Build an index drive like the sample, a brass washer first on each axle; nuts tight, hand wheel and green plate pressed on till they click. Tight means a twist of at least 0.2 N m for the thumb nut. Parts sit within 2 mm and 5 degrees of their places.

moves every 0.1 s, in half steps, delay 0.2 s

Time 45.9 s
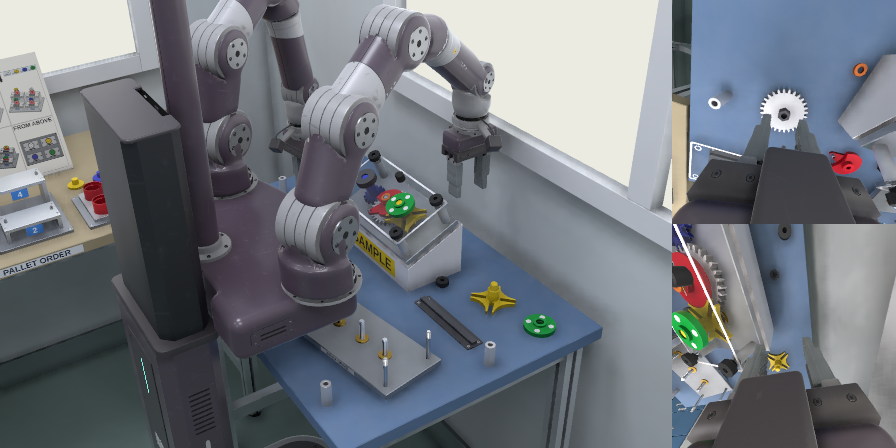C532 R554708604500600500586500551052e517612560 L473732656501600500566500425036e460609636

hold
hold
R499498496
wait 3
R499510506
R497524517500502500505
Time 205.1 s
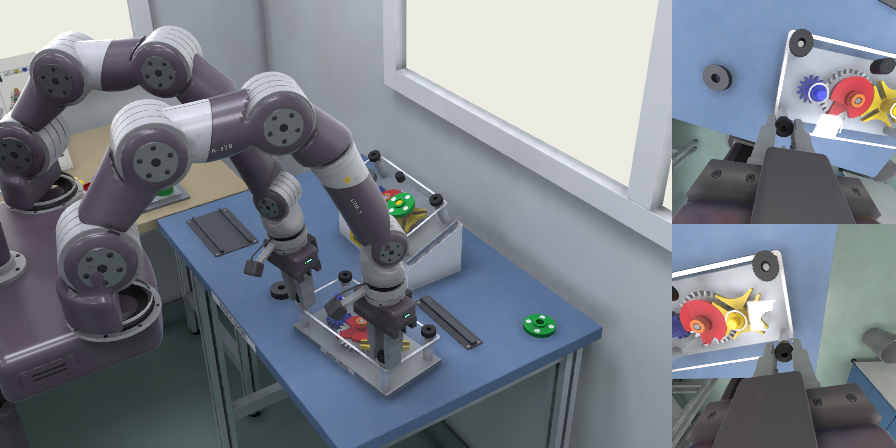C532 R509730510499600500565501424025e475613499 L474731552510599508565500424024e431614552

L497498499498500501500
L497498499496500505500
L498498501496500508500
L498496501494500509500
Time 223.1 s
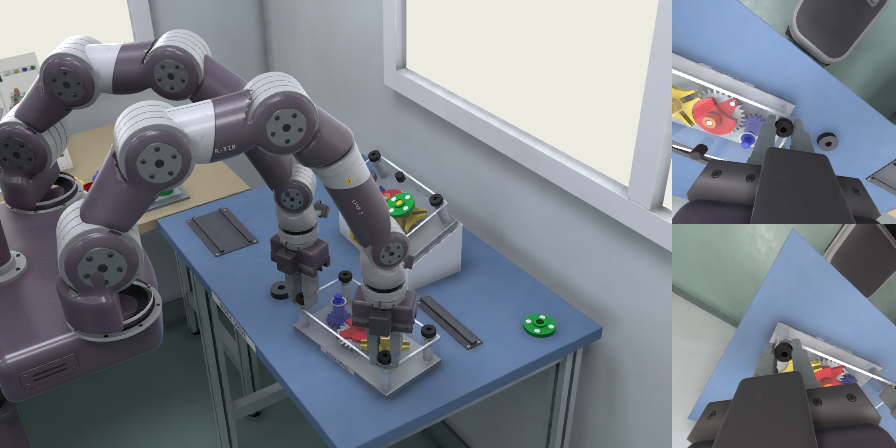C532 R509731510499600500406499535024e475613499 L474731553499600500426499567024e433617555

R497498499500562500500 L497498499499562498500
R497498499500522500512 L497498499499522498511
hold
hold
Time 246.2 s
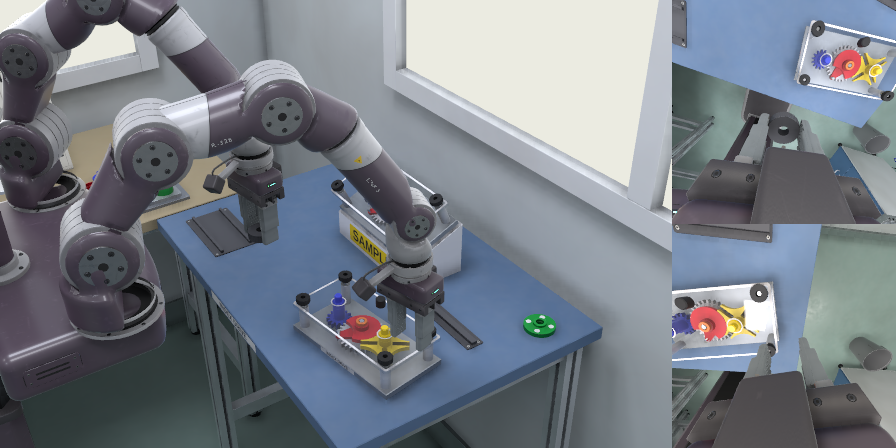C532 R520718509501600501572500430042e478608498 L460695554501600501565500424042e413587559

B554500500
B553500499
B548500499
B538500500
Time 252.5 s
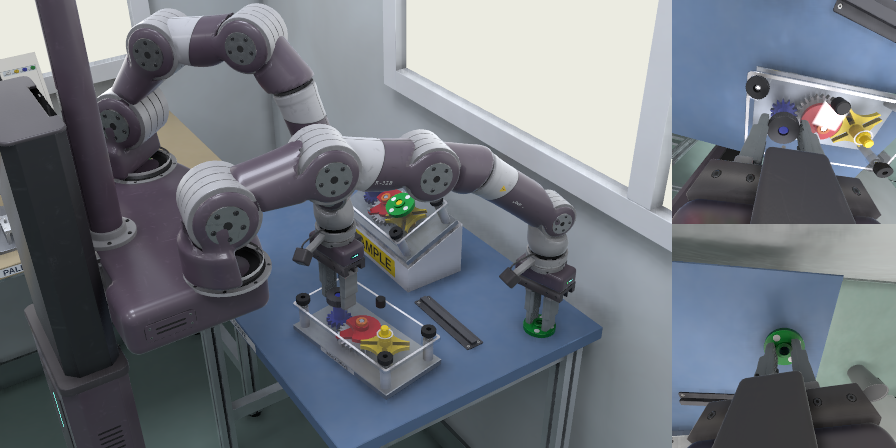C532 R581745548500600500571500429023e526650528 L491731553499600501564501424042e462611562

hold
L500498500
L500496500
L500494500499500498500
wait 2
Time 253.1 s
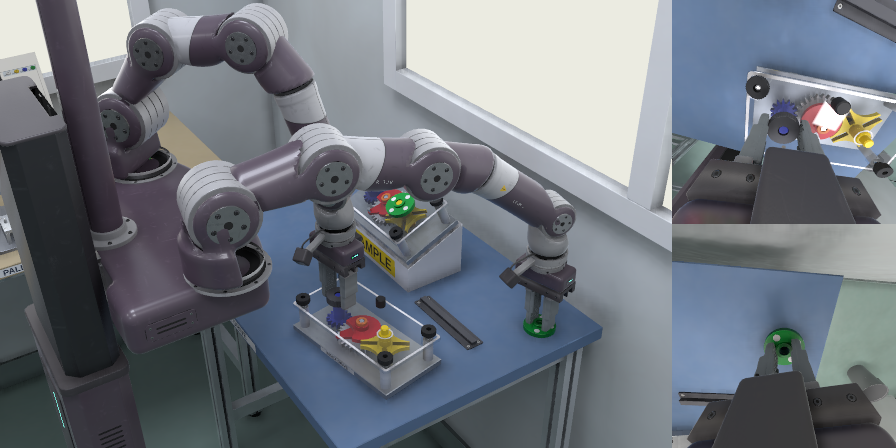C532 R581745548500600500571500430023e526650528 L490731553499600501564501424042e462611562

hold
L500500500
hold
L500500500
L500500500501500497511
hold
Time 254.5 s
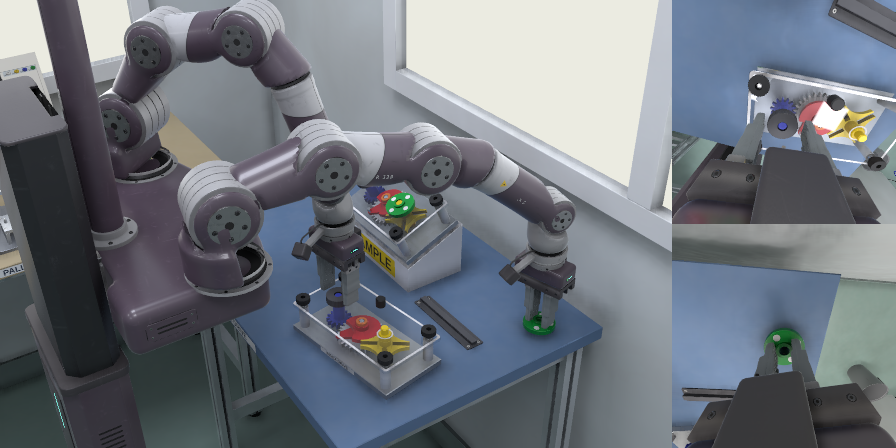C532 R580742547500600500571500429023e525647528 L491727554500600501564500423053e461608563

R421430485499516503500 L469426544
R414428482499516503500 L465420552
R413430481499516503500 L463422553
R413432481499516503500 L465428549
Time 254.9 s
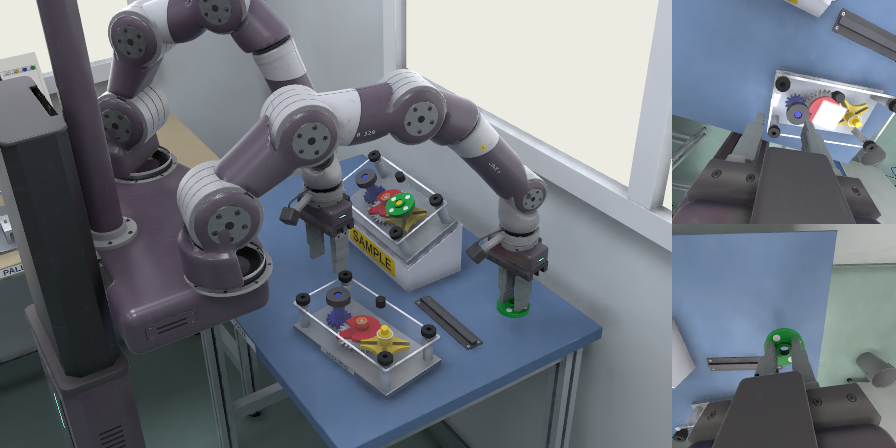C532 R565729544501600501563500422023e519625527 L486713561501600500564499423053e453597569

R413434481499518503500 L471438543
R411434482499518503500 L480456532
R411432482499516503500 L487474520
R414434482499516503500 L492486510
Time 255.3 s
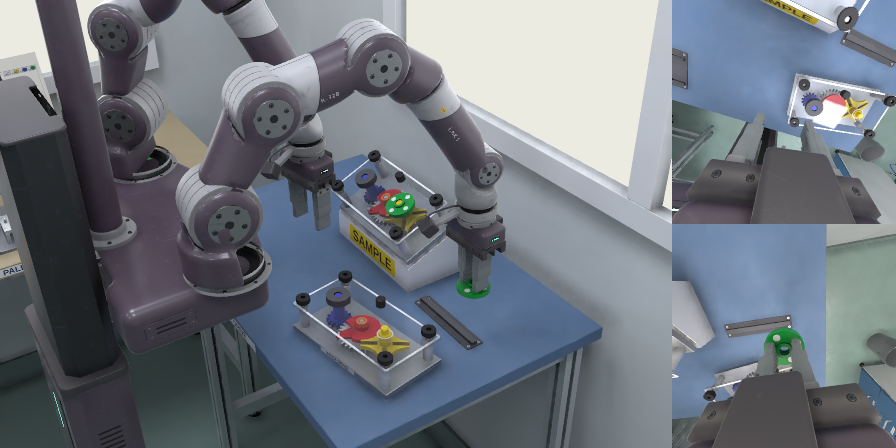C532 R546714540501600501552500414023e507605524 L479698571501600500564499424053e440585577

R416436481499518503500 L495496503500500500500
R419440482499516503500
R427446483499514503500
R446460487499510503500
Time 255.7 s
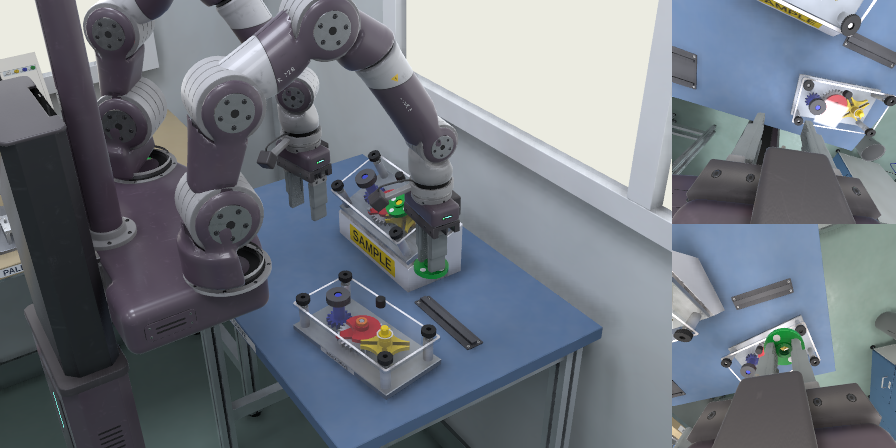C532 R528700536501600501540500409023e490590519 L478696573501600500564500424053e436583579

R467474493499506503500 L499498498500500500500
R484488498
hold
R498498501
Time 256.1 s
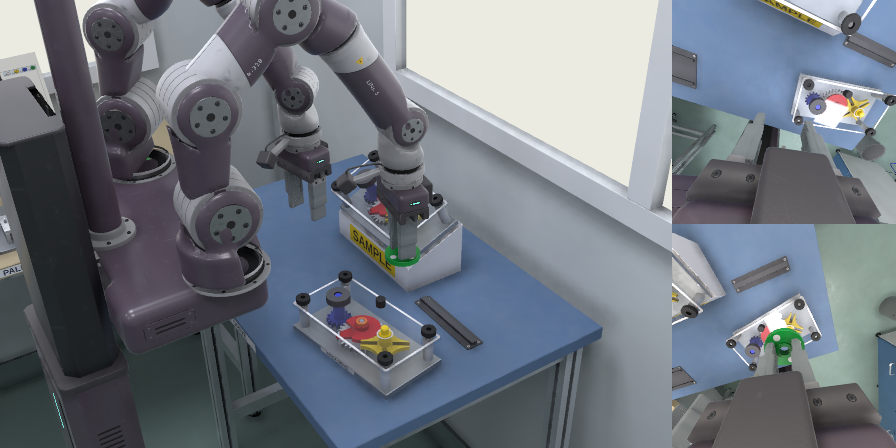C532 R518693534500600500534500406023e478582515 L478696573501600500564500424053e437583578

hold
R498498501
R498506501e501508502 L498508501e503508501
R500522500e500522500 L498522501e503524501
R500538500e501536502 L498538501e502538499
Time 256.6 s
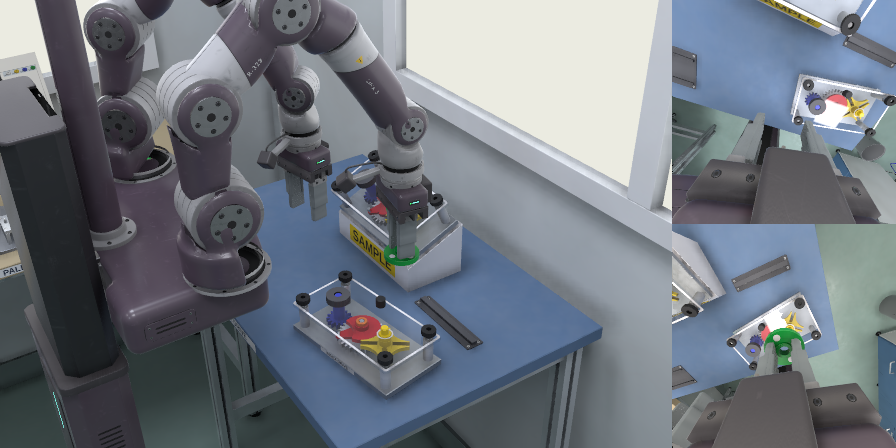C532 R517693534500600500534500406023e477582514 L478696573501600500564500424053e437583578

R497548499e504544502 L497548499e504546499
R497548499e504544502 L497548499e506546498
R497542499e501542502 L497544499e503542501
R498538501e500540500 L498540501e500540500
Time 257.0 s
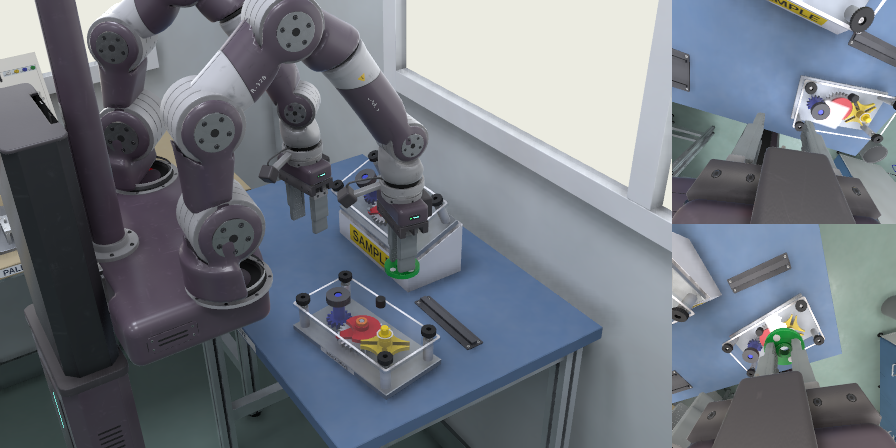C532 R518701534500600500534500406023e478590515 L478704573501600500564500424053e438590578

R498536501e497540499 L498536501e498540501
R498536501e497540499 L497536499e498540501
R497532499e496538498 L497532499e496538501
R497520499e492528496 L498520501e491528501
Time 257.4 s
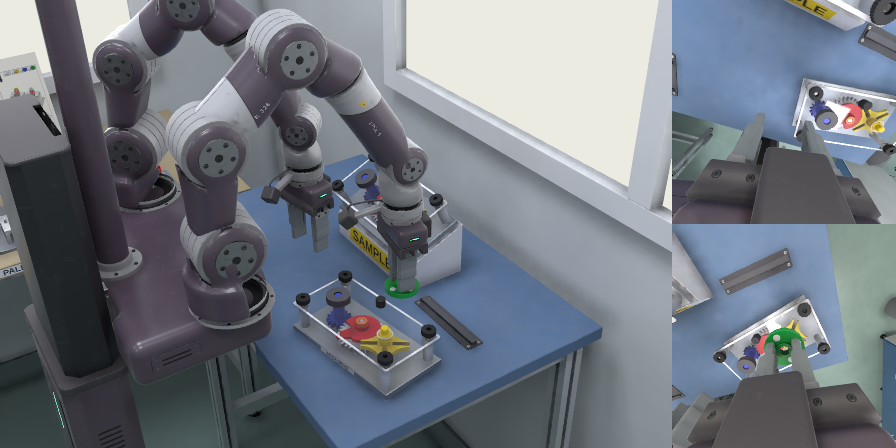C532 R518711534500600500534500406023e479599515 L478714573501600500564500424053e438599578

hold
hold
hold
L499500498
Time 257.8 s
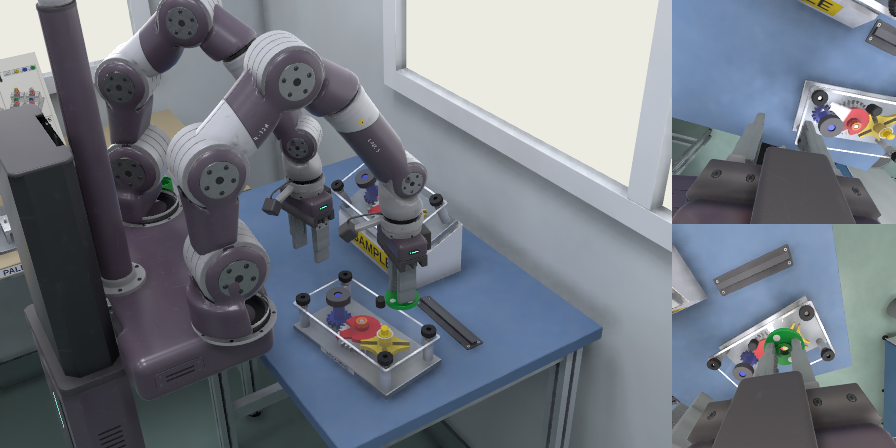C532 R517715534500600500534500406023e477605514 L478719573501600500564500424053e436605579

R500498500
R496500498
R488506493
R477516487
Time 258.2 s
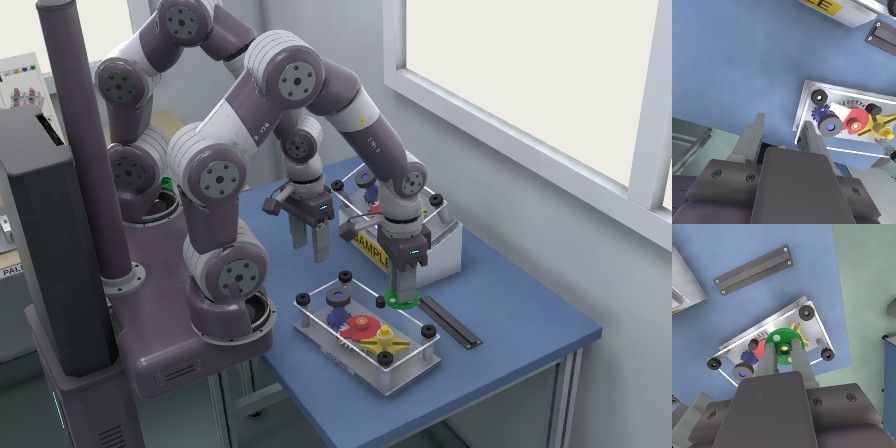C532 R518715534500600500534500406023e478605515 L478719573501600500564500424053e437605578

R467524479
R467524479
R475518483
R483510489
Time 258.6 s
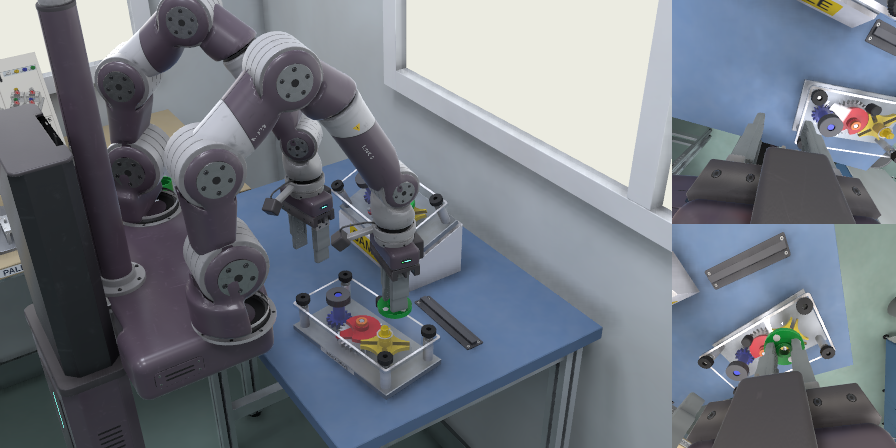C532 R513719531500600501534501406023e477605514 L478719573501600500564500424053e437605578

hold
hold
hold
hold
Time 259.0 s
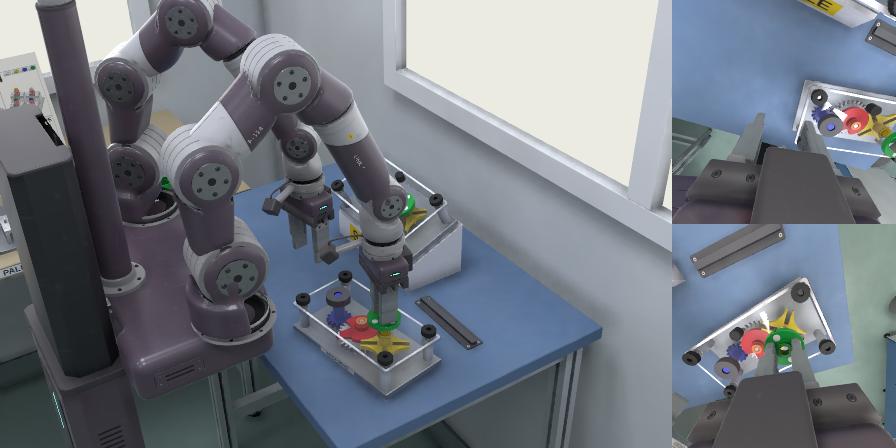C532 R510722528500600500534500406023e476605513 L478719573501600500564500424053e437605578

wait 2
R500508500
R500516500497500499500
R500516500
R498514501
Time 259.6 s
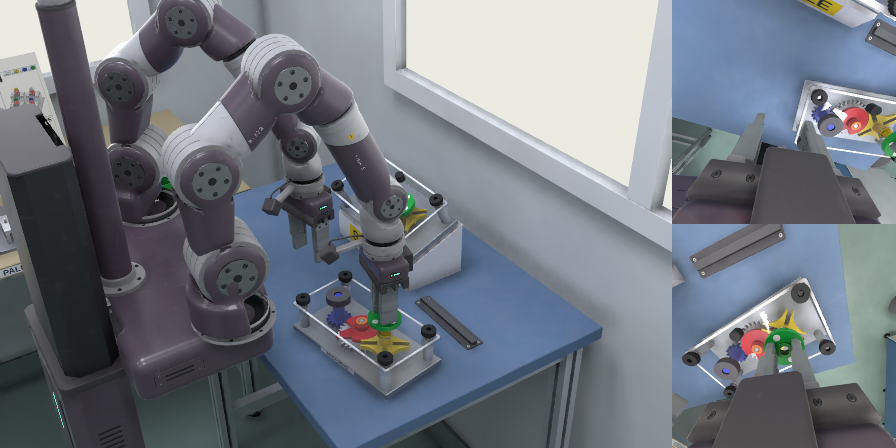C532 R510723528500600500534500406023e477606513 L478719573501600500564500424053e437605578

R498512501
R498512501
R498512501
R497512499
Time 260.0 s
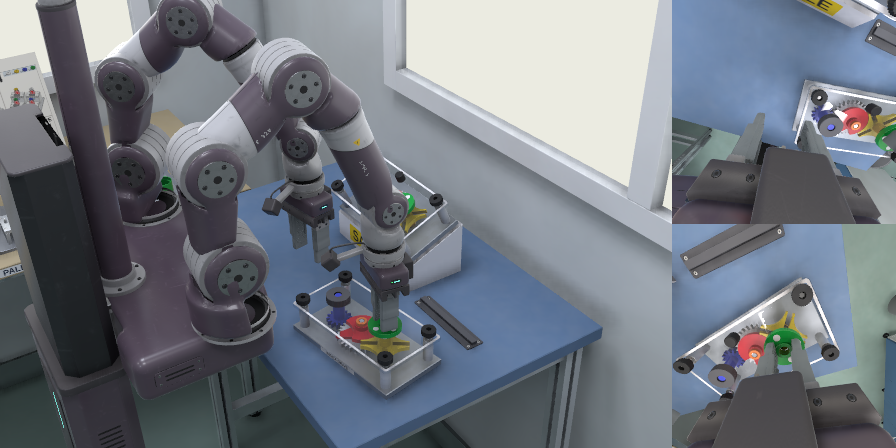C532 R510726528500600499534499406023e480608515 L478719573501600500564500424053e437605578

hold
hold
hold
R500508500
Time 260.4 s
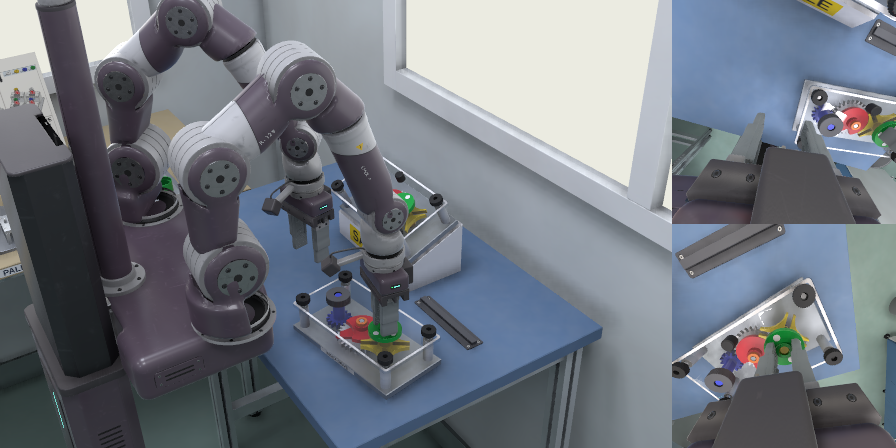C532 R510729528500600499534499406023e481609516 L478719573501600500564500424053e437605578

R500516500
R497520499
R497524499
R499526498
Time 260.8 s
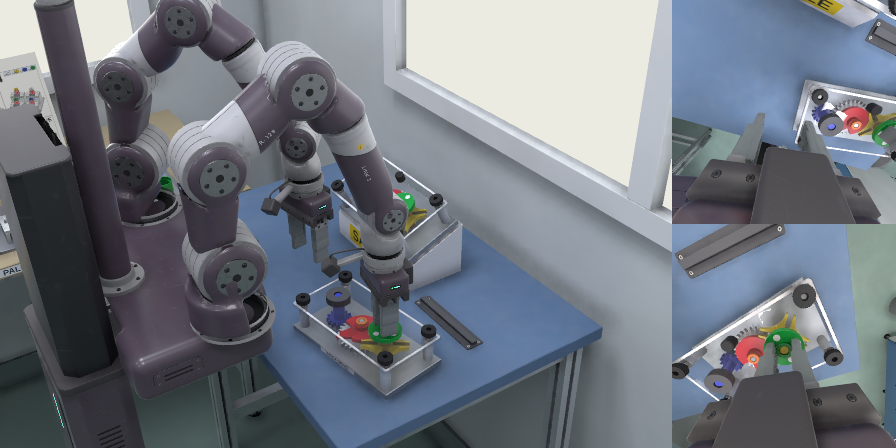C532 R510729528500600499534499406023e482609516 L478719573501600500564500424053e437605578

R499524498
R499518498
R499510498
R499502498
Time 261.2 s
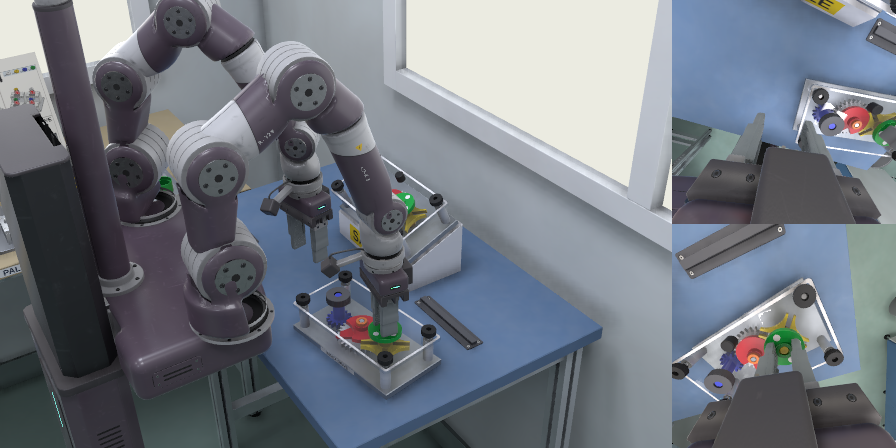C532 R510729528501600499534499406023e482610516 L478719573501600500564500424053e437605578

R499496498
R497494499
hold
hold
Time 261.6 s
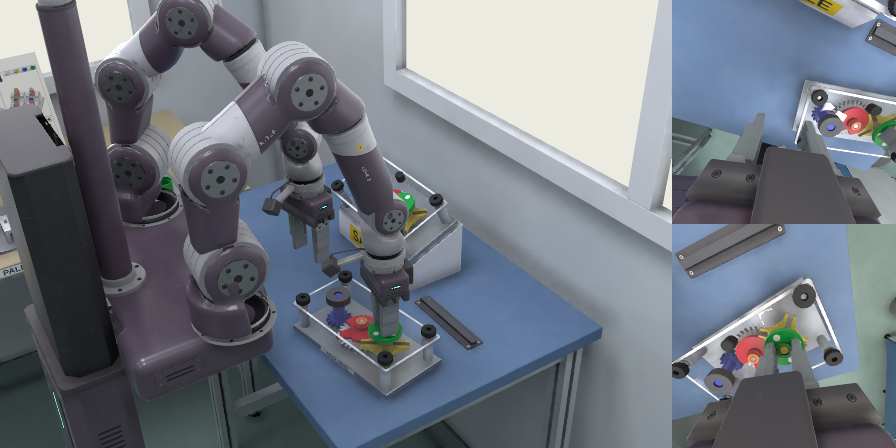C532 R510729528500600499534500406023e481609516 L478719573501600500564500424053e437605578

hold
R500500500
R500502500
hold
R497500499500500500511
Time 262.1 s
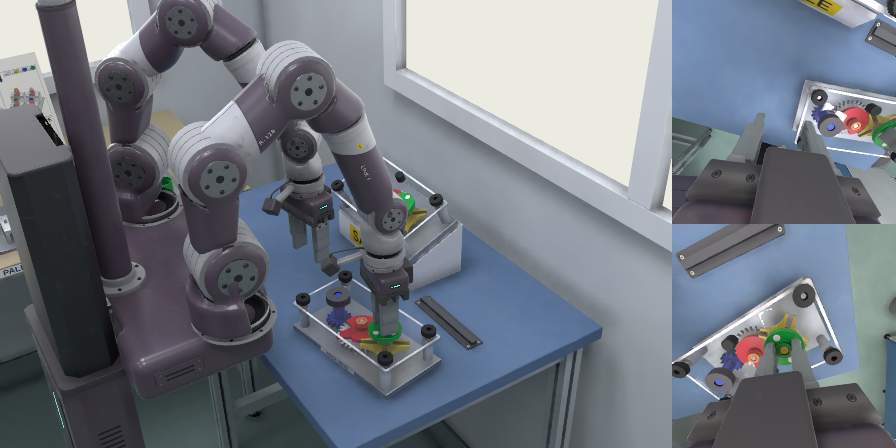C532 R510728528500600499534499406023e481609516 L478719573501600500564500424053e437605578

hold
hold
R500498500
R500496500 L498498501500500500504
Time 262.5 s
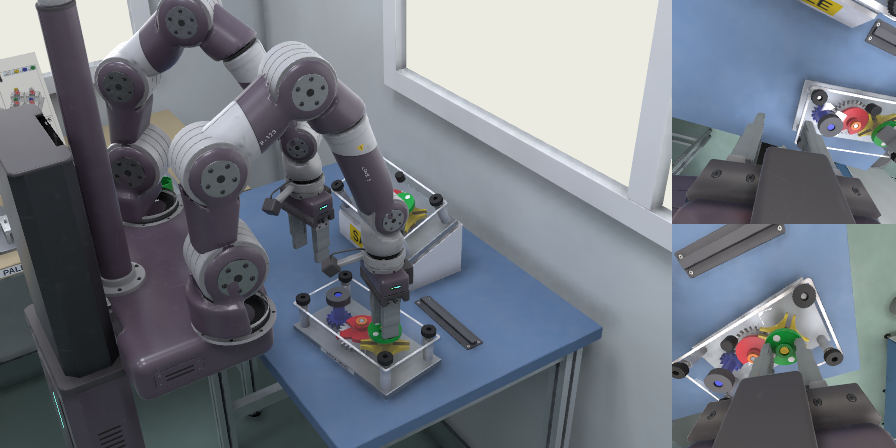C532 R510729528500600499534499406034e482609516 L478719573501600500564500424053e437605578

R499488498 L498488501500504500500
R497474492500498500509 L497474499500510500509
R497458471500494500500 L497456499500516500500
R498448446500490500513 L497444499500520500504
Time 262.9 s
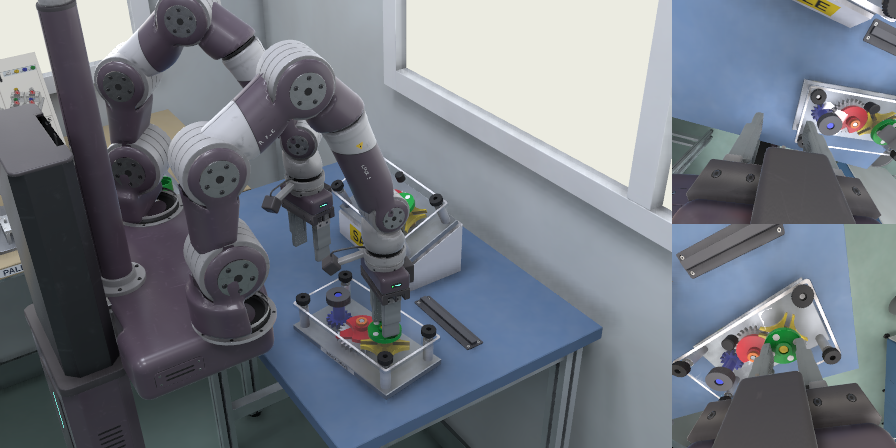C532 R510727528500600499535499406039e481609515 L478717573501600500563500422066e436604579

R497442426500488500500 L497454499500516500500
R496440414499486498511 L497470499501512502500
R498442413497486499500
R498450420496486501503 L498496501
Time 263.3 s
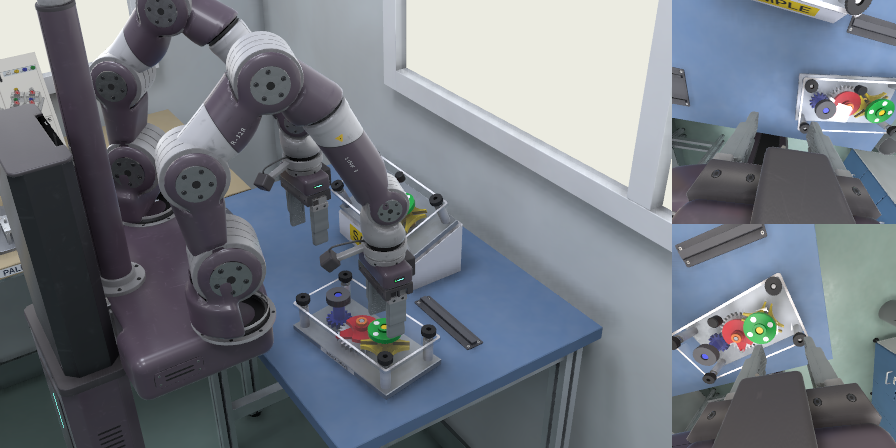C532 R510715515500600501542501409066e472602507 L478707573501600500552500415070e429600580

R499464443496490501500
R499478465497494502500
R498490482
hold
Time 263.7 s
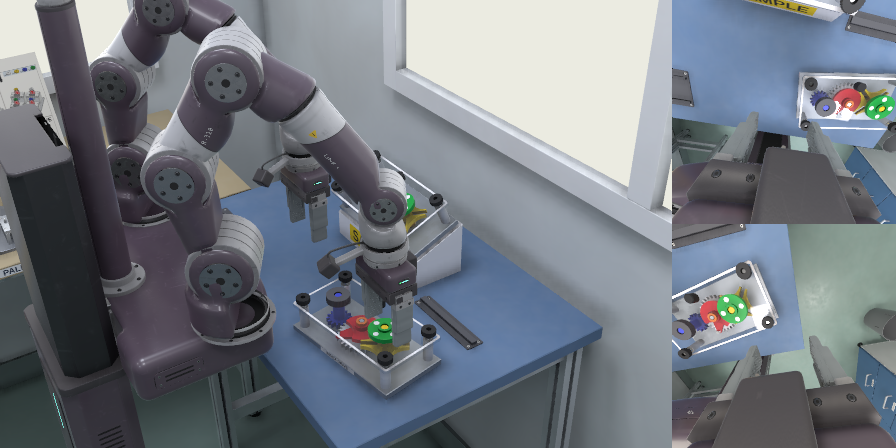C532 R510706501501600500550500413070e462598502 L478706573500600500551500414070e428600580

hold
hold
hold
hold
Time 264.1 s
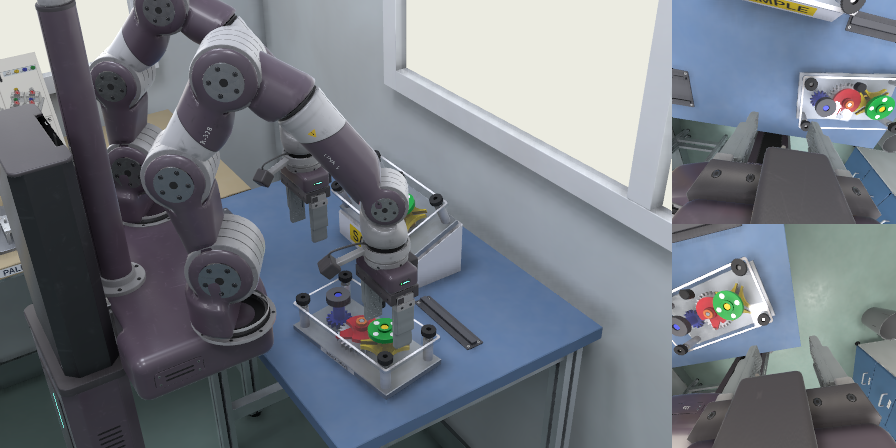C532 R510705499500600500550500414070e461598502 L478706573500600500551500414070e428600580

hold
hold
hold
hold
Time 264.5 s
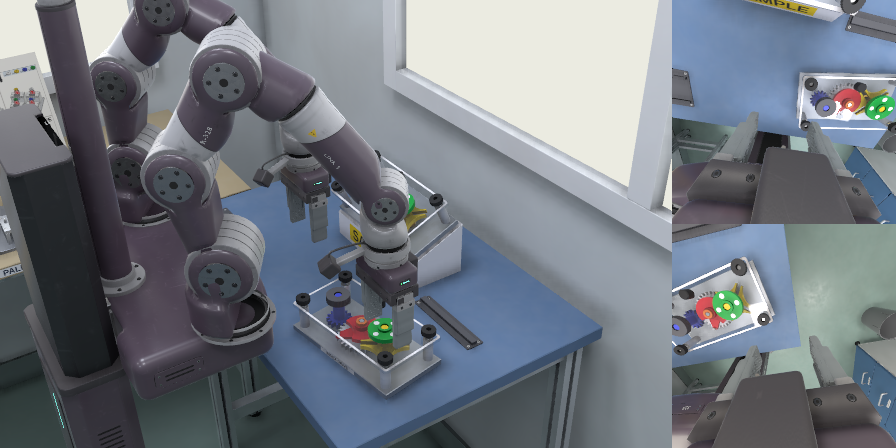C532 R510705499500600499550500414070e461598502 L478706573500600500551500414070e428600580

hold
hold
hold
hold
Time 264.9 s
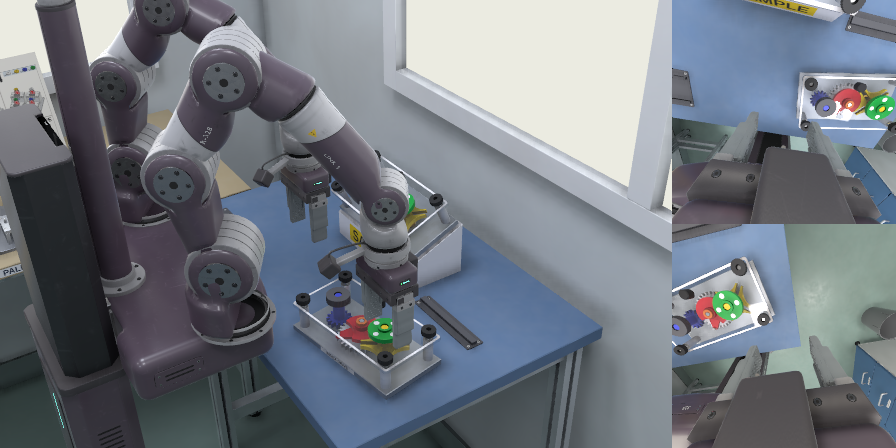C532 R510705499500600499550500414070e461598502 L478706573500600500551500414070e428600580

done
